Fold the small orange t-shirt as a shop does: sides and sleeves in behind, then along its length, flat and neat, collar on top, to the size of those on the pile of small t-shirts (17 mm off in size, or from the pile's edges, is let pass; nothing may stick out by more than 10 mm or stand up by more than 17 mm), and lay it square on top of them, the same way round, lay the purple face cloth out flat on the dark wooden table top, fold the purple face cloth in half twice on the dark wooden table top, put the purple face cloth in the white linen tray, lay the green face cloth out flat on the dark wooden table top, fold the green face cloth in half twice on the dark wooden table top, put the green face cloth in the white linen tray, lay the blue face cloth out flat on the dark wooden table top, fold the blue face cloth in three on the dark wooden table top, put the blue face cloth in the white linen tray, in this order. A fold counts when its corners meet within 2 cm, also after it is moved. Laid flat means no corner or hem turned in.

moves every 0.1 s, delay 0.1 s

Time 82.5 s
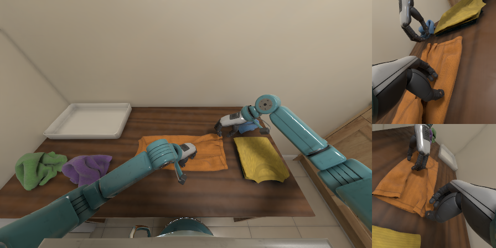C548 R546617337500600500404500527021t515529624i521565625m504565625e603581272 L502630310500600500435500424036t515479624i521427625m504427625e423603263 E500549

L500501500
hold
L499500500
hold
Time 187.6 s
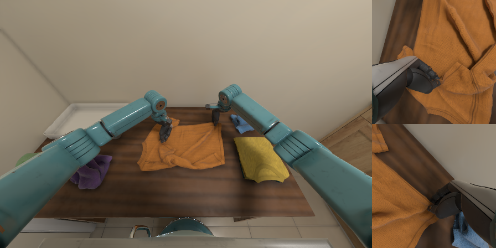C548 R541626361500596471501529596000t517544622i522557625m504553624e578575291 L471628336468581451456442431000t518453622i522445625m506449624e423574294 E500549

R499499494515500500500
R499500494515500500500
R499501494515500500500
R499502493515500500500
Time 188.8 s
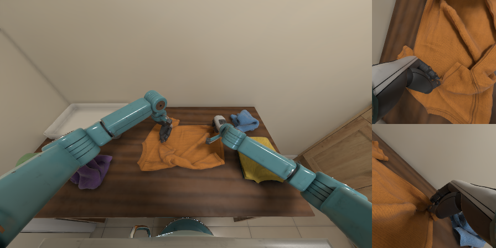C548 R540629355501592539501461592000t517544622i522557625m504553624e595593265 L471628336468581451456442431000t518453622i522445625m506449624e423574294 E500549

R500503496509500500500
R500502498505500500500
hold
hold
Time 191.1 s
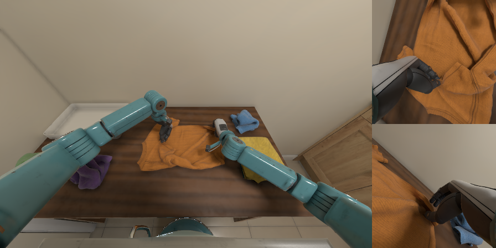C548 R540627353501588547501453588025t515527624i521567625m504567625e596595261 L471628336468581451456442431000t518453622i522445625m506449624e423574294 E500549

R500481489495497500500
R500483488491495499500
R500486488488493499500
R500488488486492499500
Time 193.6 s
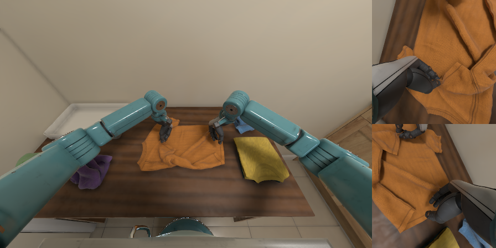C548 R537620331517591462462542582021t515529624i521565625m504565625e593576284 L471628337468581451456442431000t518453622i522445625m506449624e423574294 E500549

R496503495498499499500
R495505493498499499500
R495505492497498499500
R495505491497498498500
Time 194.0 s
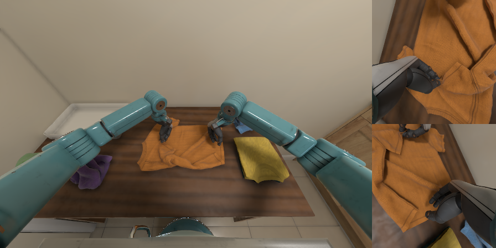C548 R536622329519589459462545581021t515529624i521565625m504565625e592576284 L471628337468581451456442431000t518453622i522445625m506449624e423574294 E500549

R495505492497499498500
R494505492497499498500
R494505492497498499500
R494505492497498499500
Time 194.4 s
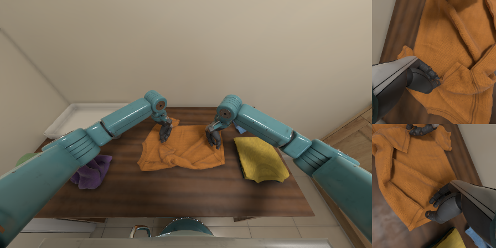C548 R533623325522587456461550578021t515529624i521565625m504565625e590578285 L471628337468581451456442431000t518453622i522445625m506449624e423574294 E500549

R495505492497499498500
R495505492497499498500
R496506493498499499500
R497508494
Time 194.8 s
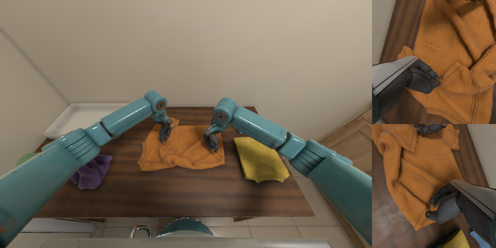C548 R531626322525584453461554575021t515529624i521565625m504565625e588579285 L471628337468581451456442431000t518453622i522445625m506449624e423574294 E500549

R499509496499499500500
R501509496
R503507495
R505504493
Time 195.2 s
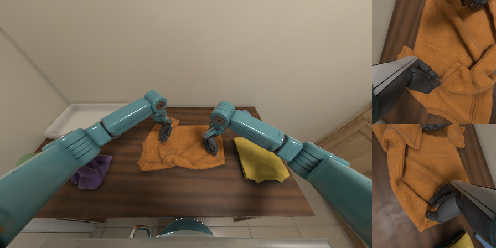C548 R531629320526584452460555574021t515529624i521565625m504565625e588580284 L471628337468581451456442431000t518453622i522445625m506449624e423574294 E500549

R505502491
R505500491
R505500492
R503500495
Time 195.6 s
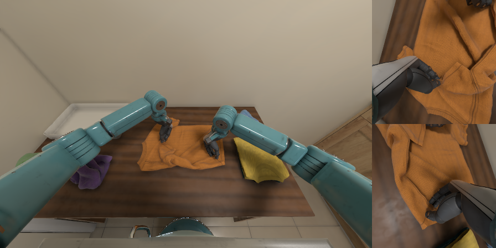C548 R533630316526584452460554574021t515529624i521565625m504565625e591581281 L471628337468581451456442431000t518453622i522445625m506449624e423574294 E500549

R502500497
hold
R500500500
hold
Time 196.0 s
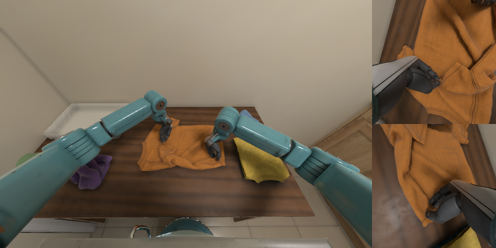C548 R534630315526584452460555574021t515529624i521565625m504565625e592581281 L471628337468581451456442431000t518453622i522445625m506449624e423574294 E500549

hold
R500500499
R501500498
R502499497
R502499496
R502498496
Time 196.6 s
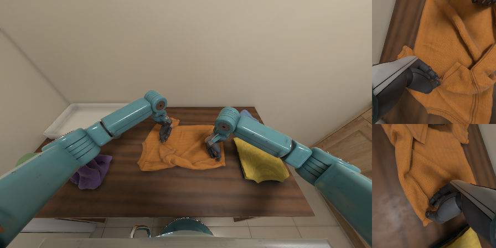C548 R534630314526584452460555574021t515529624i521565625m504565625e593581280 L471628337468581451456442431000t518453622i522445625m506449624e423574294 E500549

R502498496
R501497496
R501497497
R501497498
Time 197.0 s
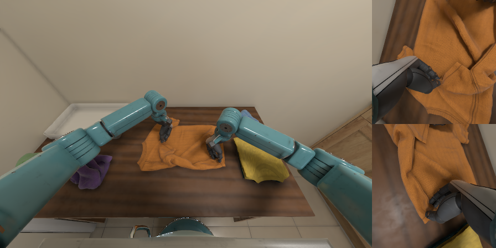C548 R535629313526584452460554574021t515529624i521565625m504565625e594581280 L471628337468581451456442431000t518453622i522445625m506449624e423574294 E500549

R501498499
R501499499
hold
hold
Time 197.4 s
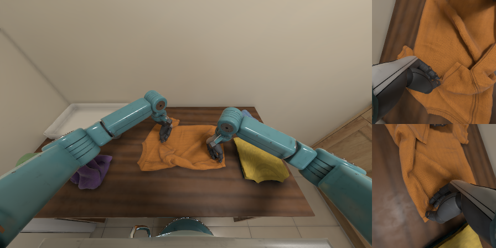C548 R535628312526584452460554574021t515529624i521565625m504565625e594581279 L471628337468581451456442431000t518453622i522445625m506449624e423574294 E500549

hold
R500499500 L500495497501501499500
R501497499 L500489494502502499500e490496499
R501495498500499499500 L500483490503503498500e484495498
R502495497499498499500 L500479487504505497500
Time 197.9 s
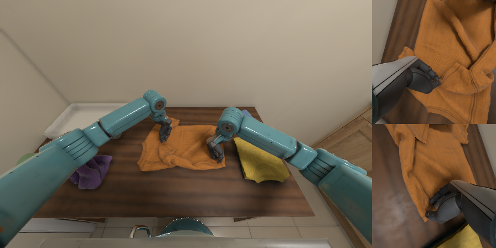C548 R536627312526584452460555574021t515529624i521565625m504565625e595580279 L471625335468583453454444431000t518453622i522445625m506449624e420573293 E500549

R501495497 L500478484504505496500
R502495496499499500500 L500478483504505496500
R502496495499498499500 L500480483504505496500
R502497495 L500481482504505496500
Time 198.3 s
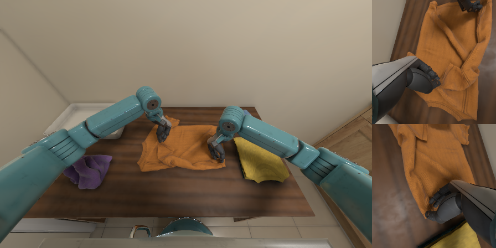C548 R536625310528583451459556572021t515529624i521565625m504565625e595580280 L471616329470587461446451431000t518453622i522445625m506449624e412572291 E500549

R502497495499498500500 L499483482504505496500
R502498494499498500500 L499484481504506496500
R502499493499498500500 L500485480504507496500
R502500492500497499500 L500485479504509496500
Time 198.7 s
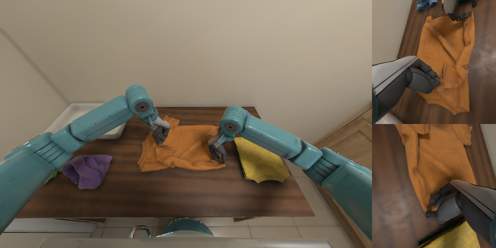C548 R537624308530582451457557570021t515529624i521565625m504565625e596580279 L470609321472591470438459433000t518453622i522445625m506449624e405572288 E500549

R502500491500496500500 L500485477503510496500
R502500489500495500500 L500486476503511495500
R502500488500495500500 L500487475503511495500
R503500488500495500500e506497498 L499488475504511495500
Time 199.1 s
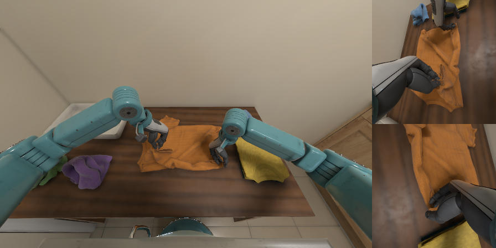C548 R538624304532582453454557568021t515529624i521565625m504565625e598580278 L471604313474594478428466440000t518453622i522445625m506449624e401572285 E500549

R503500489499495500500 L500491475503511496500
R502500489500495500500 L500494477503511495500
R502501490501494501500 L499497479500511494500
R502501490502493503500 L499500480498512492500
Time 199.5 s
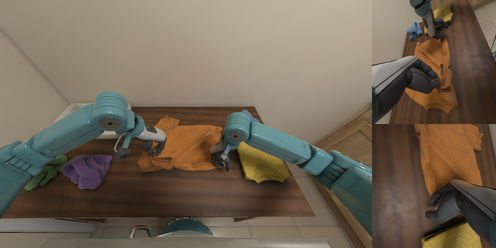C548 R539624299536582456448557564021t515529624i521565625m504565625e601579276 L470600302479597487416475452000t518453622i522445625m506449624e394571279 E500549

R503501490503492504500 L499501481496513491500
R503502491504492504500 L499503482496513491500
R503504491504492504500 L498504483496513491500
R503505491503492504500 L498505483495513492500
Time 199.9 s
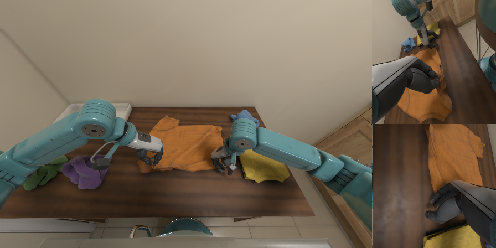C548 R540625296536586464438551560021t515529624i521565625m504565625e606579271 L470600294488598486406485470000t518453622i522445625m506449624e388572272 E500549

R503505491503492504500 L498507484495512492500
R503506492503492504500 L499508485496512491500
R502505494503493503500 L498508488497510493500
R501503495502495502500 L499507491497507495500
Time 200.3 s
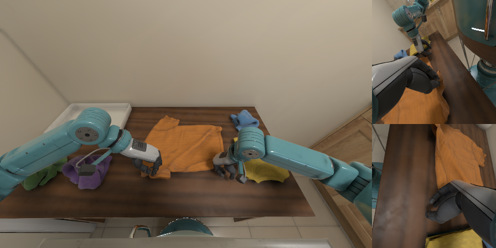C548 R541627292535590473429544555021t515529624i521565625m504565625e610578267 L470603287497598481401495487000t518453622i522445625m506449624e384573267 E500549

R501502498 L500504496498504497500
hold
L500500500
hold
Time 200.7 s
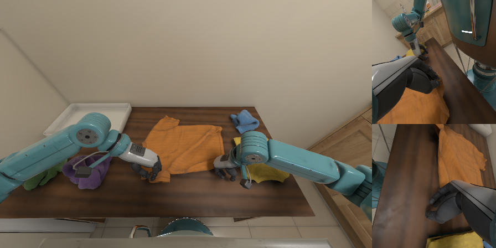C548 R542628292535590475427543553021t515529624i521565625m504565625e611578266 L470605286500598479400498492000t518453622i522445625m506449624e383574265 E500549

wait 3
R500497500502498503500t501502500i500498500m500498500
R501495500503496506500t501505500i500495500m500495500
R502493500505495508500i500495500m500495500
R501492501505493510500t500504500i500495500m500495500
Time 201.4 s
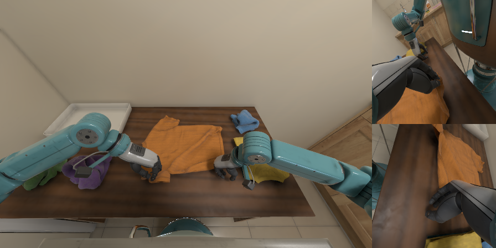C548 R542627292531593479423537551015t515532624i521562626m504562625e614576263 L470605286500598479400498492000t518453622i522445625m506449624e383574265 E500549

R501491503506492512500t500504500i500495500m500495500
R502492505506492512500i500495500m500495500
R502494505506492512500t500504500i500494500m500495500
R501496506506492512500t500504500i500494500m500495500
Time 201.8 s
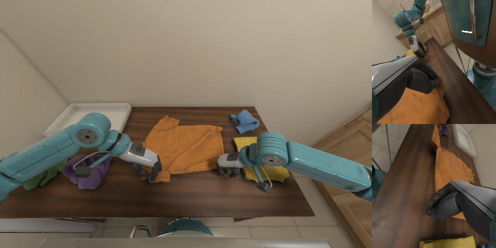C548 R542623294517598490413519545004t516536624i521556626m504556625e621571257 L470605286500598479400498492000t518453622i522445625m506449624e383574265 E500549

R501497507506493512500t500504500m500495500
R501498509506492511500t500504500m500497500
R500499511504491508500t500504500
R499500514502490504500t500508497i499493497m500497498
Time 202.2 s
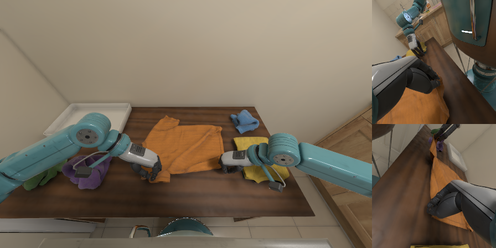C548 R542622297501600500406501535000t515540625i521552626m504551626e624568253 L470605286500598479400498492000t518453622i522445625m506449624e383574265 E500549

R498502518500490501500t502518493i499487494m500494497
R498503520500489500500t501513495i499490496m500496498
R498503519500489500500t501505498i499495498m500499500
R499503516500489500500t500501499i499498499m500501500
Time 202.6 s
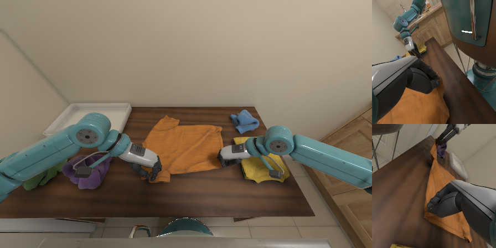C548 R541623304499600500403499522000t515543624i522550625m504548624e622569257 L470605286500598479400498492000t518453622i522445625m506449624e384574265 E500549

R500506510500492499500i500498499
R500509505500495499500
R500510502
R500510501
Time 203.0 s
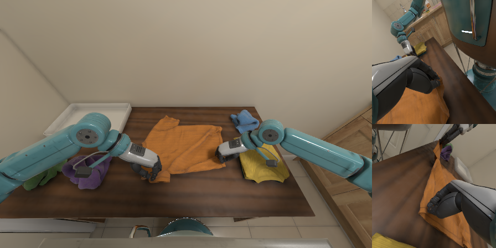C548 R541626309500600500401500510000t515541623i522551625m504549624e618572262 L470605286500598479400498492000t518453622i522445625m506449624e384574265 E500549

hold
R500503500
hold
hold
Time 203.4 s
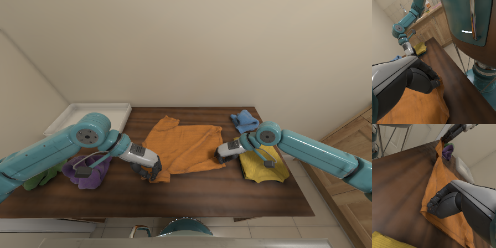C548 R541628309500600500401500510000t515541623i522551625m504549624e617573262 L470605286500598479400498492000t518453622i522445625m506449624e384574265 E500549

hold
L499499502501499501500
R500501500 L499499505502497503500
R499502500 L499498508503496505500
R499503500 L500498510504495506500
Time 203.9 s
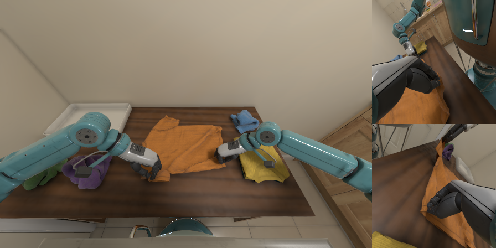C548 R541628309500600500401500510000t515541623i522551625m504549624e617573262 L469604287497598481401495490000t518453622i522445625m506449624e384573267 E500549

R499503500 L500498511504494506500
R500503500 L499498511505493506500
R500503500 L499498511505493506500
R499503500t502515494i498486494m501494498 L499497512505494506500
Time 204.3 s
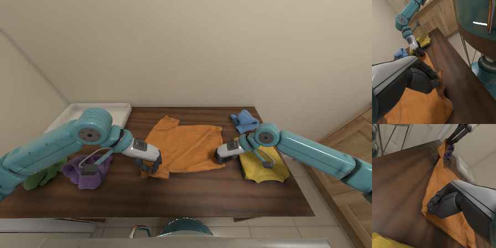C548 R540630309500600500401500510000t515541623i522551625m504549624e617573261 L469604292490599487403488480000t518453622i522445625m506449624e386573270 E500549

R499502500t504528486i497477489m501490495 L499497512504494507500
R499502500t506535481i496473486m501488494 L500498511504494506500
R500502500m501489494 L500499509504494505500
R500502500t507532482i496475486 L499499506503496504500
